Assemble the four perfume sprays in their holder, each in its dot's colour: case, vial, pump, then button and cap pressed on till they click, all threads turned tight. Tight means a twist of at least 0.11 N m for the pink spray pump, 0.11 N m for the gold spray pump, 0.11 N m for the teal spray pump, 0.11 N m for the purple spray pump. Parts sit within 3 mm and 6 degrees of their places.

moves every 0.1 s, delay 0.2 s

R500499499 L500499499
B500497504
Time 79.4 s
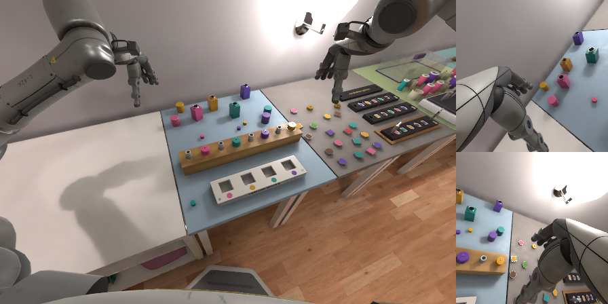C550 R572566370500600500506500600104t509490633i525612635m507613635r489613631e639544299 L440575376500600500494500400103t509510633i525388635m506387635r489387631e373564305

B502490516
B504480532
B506471548
B508464559
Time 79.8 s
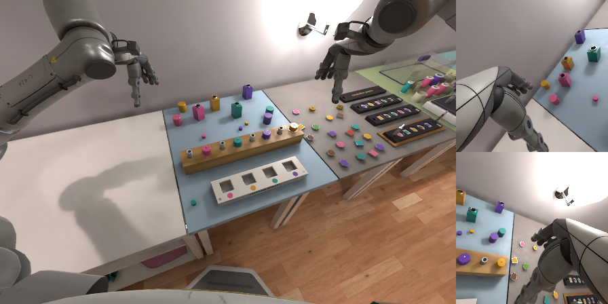C550 R572566370500600500506500600104t509490633i525612635m507613635r489613631e640544298 L441575376500600500494500400103t509510633i525388635m506387635r489387631e374564307

B510458568
B511455574
B510455574
B510458571
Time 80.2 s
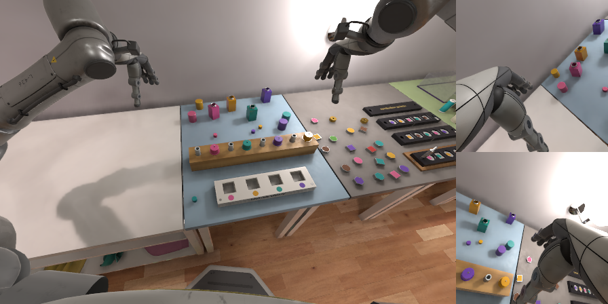C550 R572566370500600500506500600104t509490633i525612635m507613635r489613631e639545296 L440575376500600500494500400103t509510633i525388635m506387635r489387631e373564308

B509462563
B507469552
B504478537
B502488521
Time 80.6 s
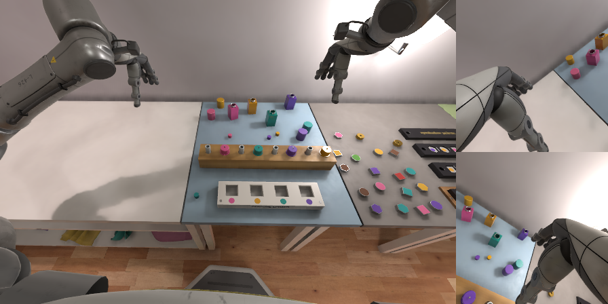C550 R572566370500600500506500600104t509490633i525612635m507613635r489613631e639544297 L440574376500600500494500400103t509510633i525388635m506387635r489387631e373564307

hold
hold
hold
hold
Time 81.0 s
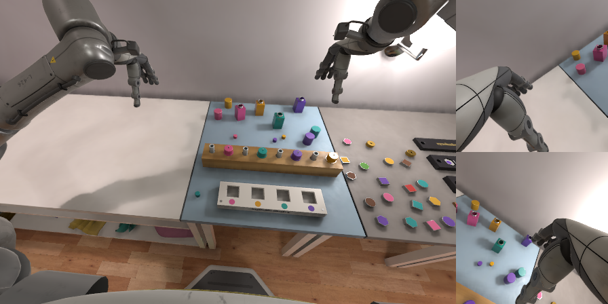C550 R572566370500600500506500600104t509490633i525612635m507613635r489613631e639544299 L440574376500600500494500400103t509510633i525388635m506387635r489387631e373564305

hold
hold
Rr500499500
Rr499479500
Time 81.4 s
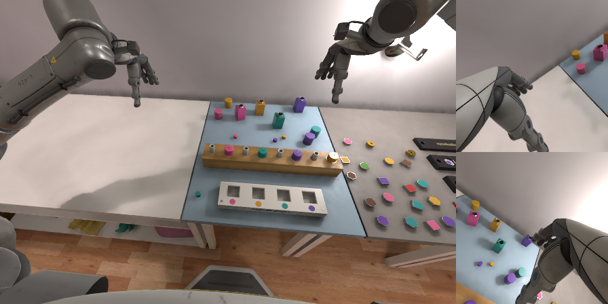C550 R572566370500600500506500600104t509490633i525612635m507613635r489613631e639544299 L440575376500600500494500400103t509510633i525388635m506387635r489387631e373564305

Ri501500500r499445485
Rr500437458
Rr501456444
Rr502484457
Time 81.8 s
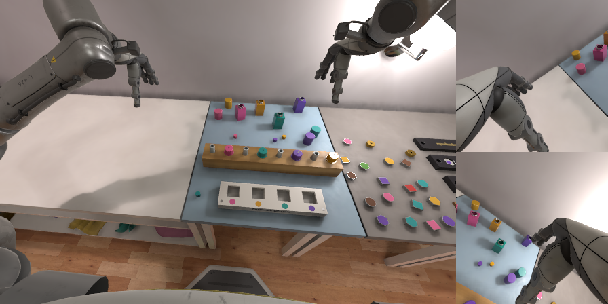C550 R572566370500600500506500600104t509490633i525612635m507613635r487572625e639544299 L440575376500600500494500400103t509510633i525388635m506387635r489387631e373564305

hold
Rr501500494
R500500499t501504501i500498501m500498500 L498499499
R498505503t501507501i500494501m500495500 L490499500
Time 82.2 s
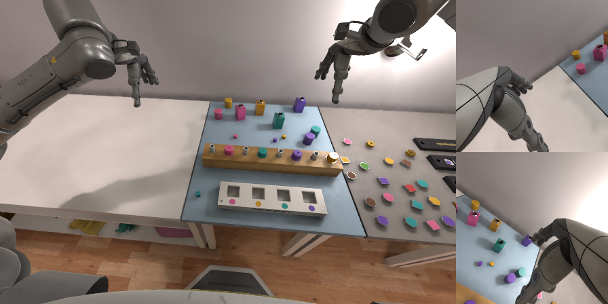C550 R572566370500600500506500600104t509490633i526612635m507613635r489543573e639544299 L440575376500600500494500400103t509510633i525388635m506387635r489387631e373564305

R495512508t501509500i500491500m500492500 L480499500
R492520514500499500500t502510500i500492499m500490500 L469500501
R490527519t502510500m500489500 L460499502
R488533524501498500500t502510500i500495499m500489500 L453499503
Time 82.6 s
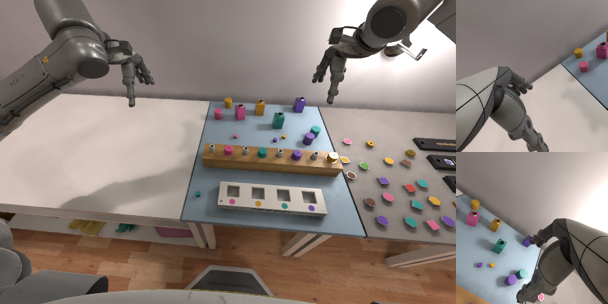C550 R571569373500600500506500600090t510498634i526603637m506606635r490543572e638546300 L435574376500600500494500400103t509510633i525388635m506387635r489387631e371564302

R487537527501498500500t502511500i500493500m500489500 L451499503
R486540528501498500500t501504500i500490500m500495500 L453499503
R486540528t501504500i500494500m500495500 L459499502
R486540529501498500500i500495500m500496500 L468499501
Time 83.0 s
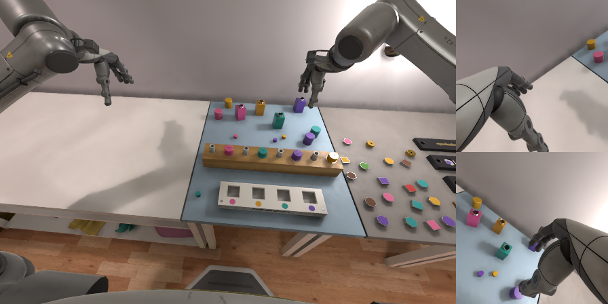C550 R566583383500600499503501600066t512511634i526595635m506592635r490543572e634553305 L416575378500600500494500400103t509510633i525388635m506387635r489387631e363561291

R487540528t500503500i500499500m500498500r500500499e478526515 L477499501
R488537526501498500500t501511499i500494500m500495499r500500497 L487499500
R489532523t500499500i500499500m500499500r499500500
R492525518t500498500i500499500r500500501
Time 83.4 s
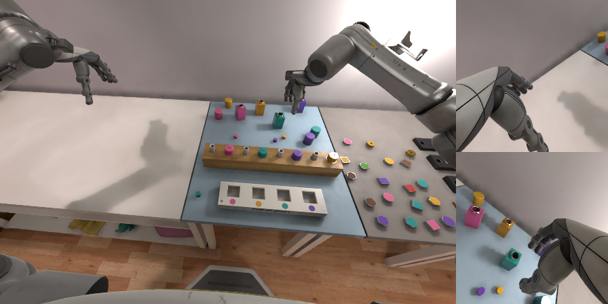C550 R560600395500600499501501600059t513514634i526590635m506589635r490543571e626562311 L404575379500600500494500400103t509510633i525388635m506387635r489387631e359558283

R495518512501499501500
R498510506
hold
hold
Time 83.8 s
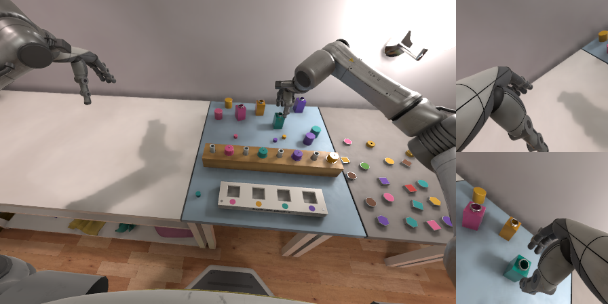C550 R557610402500600499499501600057t513514634i526588635m506587635r490543571e620567315 L403575378500600500494500400103t509510633i525388635m506387635r489387631e359558282

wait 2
L501498499
R501498498 L501498498
L501498498
L501498498
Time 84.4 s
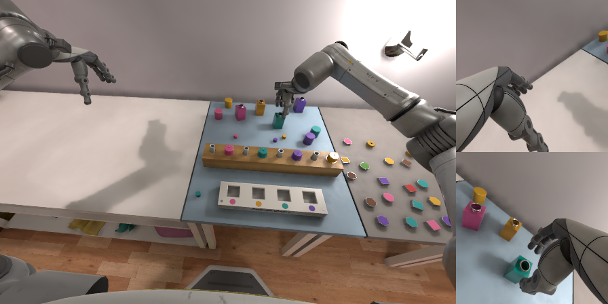C550 R557610402500600500499500600057t513514634i526588635m506587635r490543571e619568315 L403574378500600500494500400103t509510633i525388635m506387635r489387631e359558283

hold
hold
R501506499t500502500i500498500m500498500
R501514499t501505500i500495500m500495500
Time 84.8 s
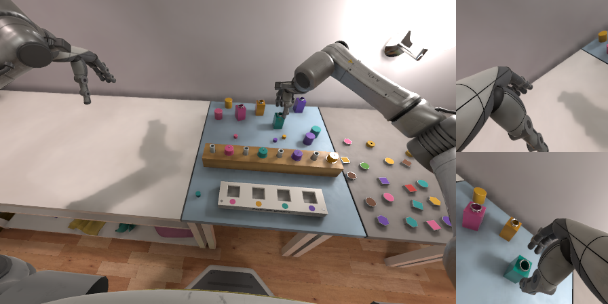C550 R557610402500600500499500600057t513514634i526588635m506587635r490543571e619568315 L404574378500600500494500400103t509510633i525388635m506387635r489387631e359558283

R501520499
R501520499t501504500i500495500m500495500
R501517498t501504500i500495500m500495500
R501512499i500495500m500495500
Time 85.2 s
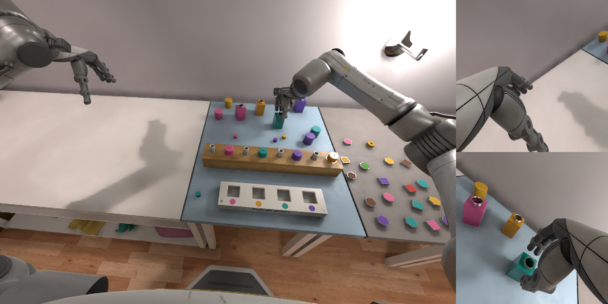C550 R557616402500600500499500600048t513518634i526583635m506583635r490543571e619570314 L404574378500600500494500400103t509510633i525388635m506387635r489387631e359558283

R501505499t501503500i500495500m500495500
R501501499500501500500t500503500i500495500m500495500
Rt501503500i500495500m500495500
Rt501503500i500495500m500495500
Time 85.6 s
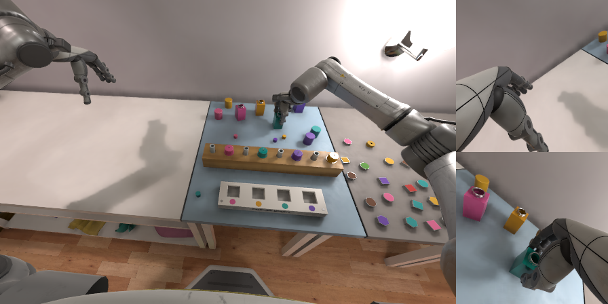C550 R557620402500600500499500600039t514522634i526577635m506577635r490543571e619573314 L404574378500600500494500400103t509510633i525388635m506387635r489387631e359558283

R500498499t501504500i500495500m500495500
R500492498500502500500t500503500i500499500m500499500
R500484495500505500500t501511498i499496499m500496498r500500498
R499477487500510500500t502520495i499493497m500492496r500500497e500493502
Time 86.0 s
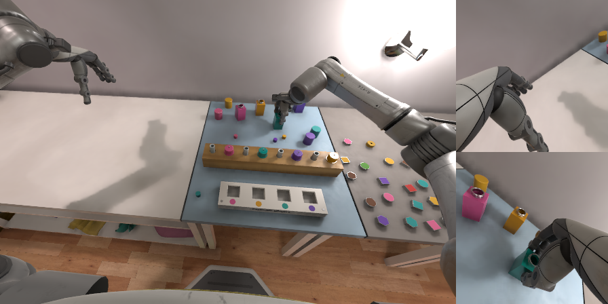C550 R557620402500600500500500600033t514523634i526573636m506572636r490543571e619572314 L404574378500600500494500400103t509510633i525388635m506387635r489387631e359558282

R498474478500515500500t502522494i499490497m500490496r500500497e501494501
R497476469500518500500t502522494i499489497m500489496r500500497
R496479463500520499500t502521495r500500497
R495483458500520499500t501521495r500500497
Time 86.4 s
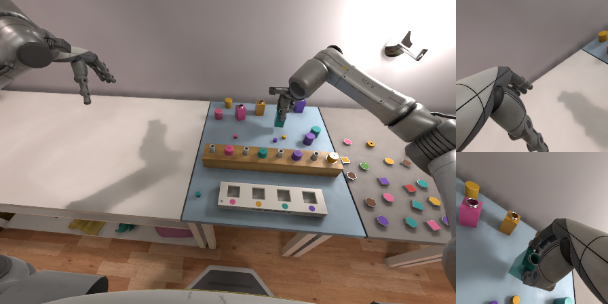C550 R556611396500600500516500599031t515526634i526573635m507573635r490543568e620570314 L404574378500600500494500400103t509510633i525388635m506387635r489387631e359558282

R495485457499520500500t502521494r500500497e499488504
R495486457499520500500t502521494r500500497e497480507
R495486457499521500500t502521494r500501497e496473509
R495486456499521499500t502521494r500501497e492471511
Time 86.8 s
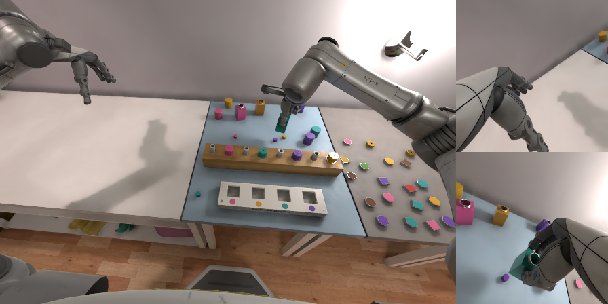C550 R554605379499600501543499590030t514525634i526572635m507572635r490543565e621566314 L404574378500600500494500400103t509510633i525388635m506387635r489387631e359558283

R495486456498521499500t502521494e489471512
R495486456498520500500t502521495r499501498e490465511
R495486457499520500500t502521495r499502499e487454511 Le501502502
R495486457499520500500t502521495e484446510
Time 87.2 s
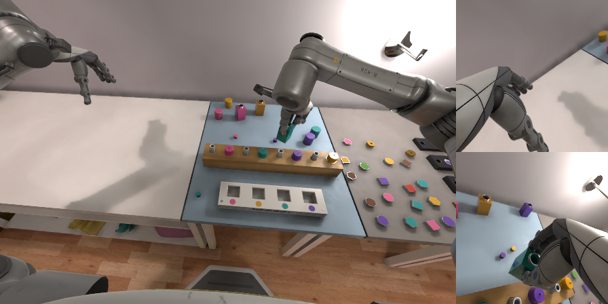C550 R552600362500600501567499574030t515526634i526572635m507572635r490544561e619555318 L404574378500600500494500400103t509510633i525388635m506387635r489387631e359558283

R495486457498521500500t502521494e480449509
R496486456498521500500t502521494e479455507
R496488456498521500500t502521494e480461505
R496495456498521500500t502521494e478473506
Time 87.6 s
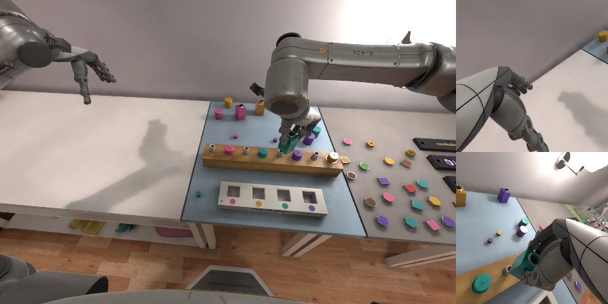C550 R550594345499600501585500552030t514525634i526572635m507572635r489546560e613536322 L404574378500600500494500400103t509510633i525388635m506387635r489387631e359558283

R495504457498520500500t502521495e478481507
R496516461499520500500t502521495e477487508
R496526467499520500500t502521495e477494509
R498532474498520500500t502521494e478499509
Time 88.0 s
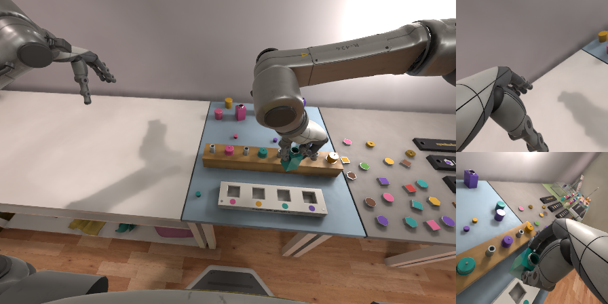C550 R548594328500600501596500526030t514525634i526572635m507572635r489546560e605523324 L404574378500600500494500400103t509510633i525388635m506387635r489387631e359558283

R499533480498519500500t502521494e480499508
R499528485499515500500t502521494e482499507
R499520489499511500500t502521494e486498505
R500510494t502521495e493498502
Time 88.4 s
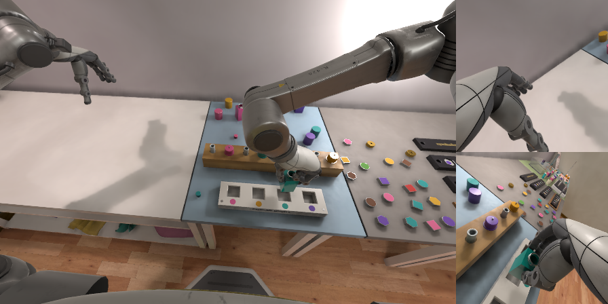C550 R547607318500600501600500500030t514526634i526572635m507572635r489546560e596521327 L404574378500600500494500400103t509510633i525388635m506387635r489387631e359558283

Rt502521495
Rt502521495
Rt502521494
R501500499t502521494
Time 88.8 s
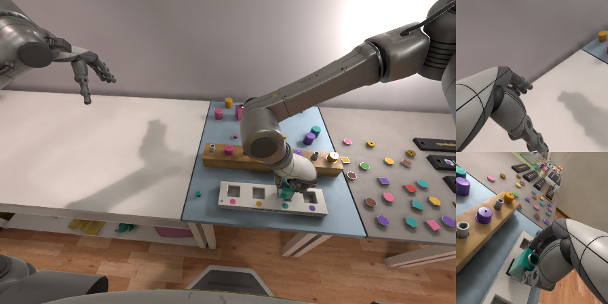C550 R547611316500600500600500493030t514525634i526572635m507572635r489546560e592521328 L404574378500600500494500400103t509510633i525388635m506387635r489387631e359558283

R501503498t502521494
R502507498t502521494
R502510498t502521495
R502510499t502521495
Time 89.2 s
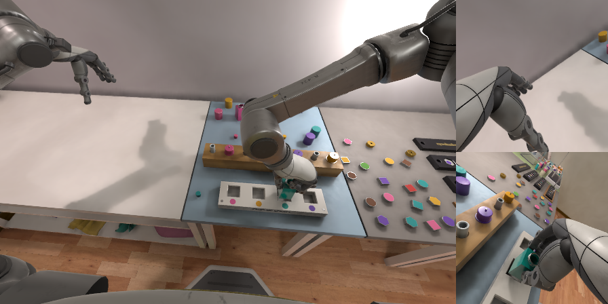C550 R547612316500600500600500493030t514526634i526572635m507572635r489546560e592521328 L404574378500600500494500400103t509510633i525388635m506387635r489387631e359558283

R501511499t502521495
R501511499t502521494
R501509499t502521494
R500506499501500501500t502521494
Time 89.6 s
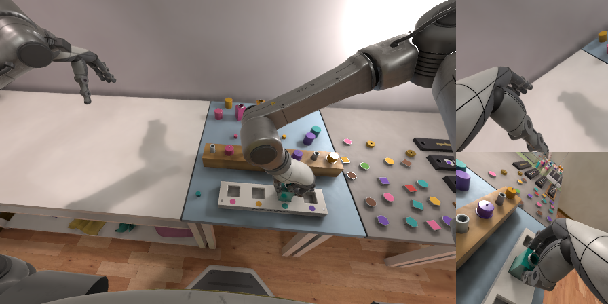C550 R548616316500600500600500493030t514525634i526572635m507572635r489546560e592524329 L404574378500600500494500400103t509510633i525388635m506387635r489387631e359558283

Rt502521494
Rt502521495
Rt502521495
Rt502521495
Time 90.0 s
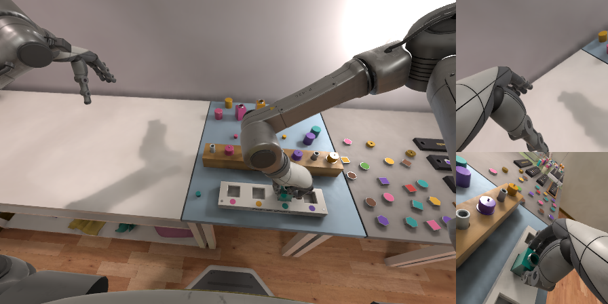C550 R547619316500600500600500493030t515526634i526572635m507572635r489546560e591527330 L404574378500600500494500400103t509510633i525388635m506387635r489387631e359558283

Rt501516496i499492498m499492497
Rt500506499i500497499m500497499
Rt500499500i500501500m500501500
R501499499500499500500
Ri500501500m500501500
Rt500499500i500501500
Rt500497500i500503500m500503500
R501498499500499500500t499494500i500507500m500508500r500499503
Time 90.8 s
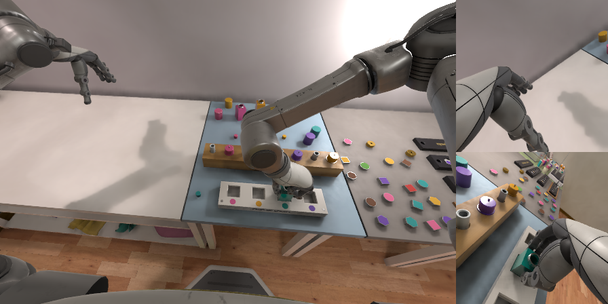C550 R548619316500600500600500494034t514523634i526574635m507574635r489546560e591527330 L404574378500600500494500400103t509510633i525388635m506387635r489387631e359558283

R501495499t499492500i500510500m500511500r500498506
R501488499t499492500i500510500m500510500r501497507
R500480500500499500500t499496500r500498507
R498476509500492500500
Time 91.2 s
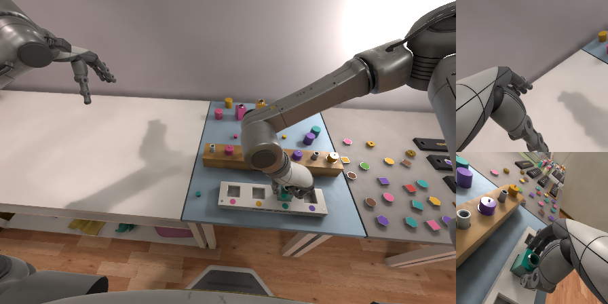C550 R548618316500600500600500495047t513518634i526581635m507582635r489545563e591526330 L404574378500600500494500400103t509510633i525388635m506387635r489387631e359558283

R495476520500484500500r500500503
R491483532500479500500
R489490540501476500500
R488496544501475500500e492489499
